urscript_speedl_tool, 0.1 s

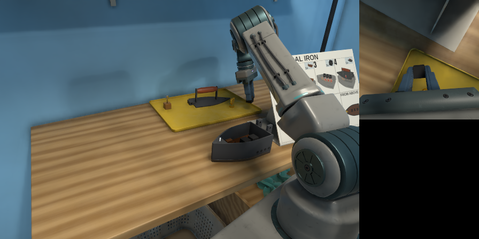R 300 398 979, 22 96 -17, -58 -1 -81, 24. Base. Camera 467, 0 46 89, 100 0 0

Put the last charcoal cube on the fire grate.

speedl(in_tool([-0.034, 0.215, -0.100, 0.19, -0.01, -0.65]), a=5)
rq_move(255)
set_base([0.000, 0.000, 0.00])
